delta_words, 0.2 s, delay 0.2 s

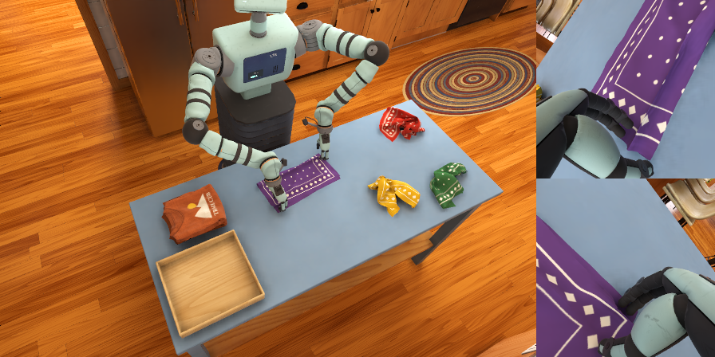R 78 1241 739, -9 99 15, 50 17 -85, 40, tips 12 14 105, 17 66 105, 3 66 105. L 265 1229 989, -6 98 20, -26 -21 94, 39, tips 12 -13 104, 18 -65 105, 3 -65 105. Base. Camera 2098, 2 82 57, 100 -3 0

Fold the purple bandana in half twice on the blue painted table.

R left 1 down 3 away 1t500500500i501499500m500499500 L right 0 open 1t500500500i500500500m500500500 B500500500
